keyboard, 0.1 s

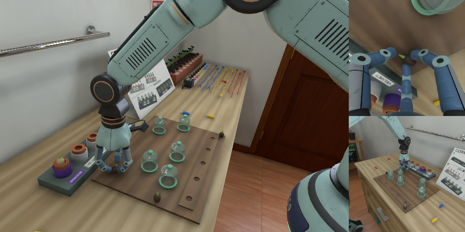R -124 452 468, 0 100 0, 3 0 -100, 27, tips 0 -30 147, 15 8 147, -17 9 148. Base. Camera 481, 5 49 87, 99 -11 0

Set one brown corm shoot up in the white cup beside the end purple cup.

> r2 i4 x4
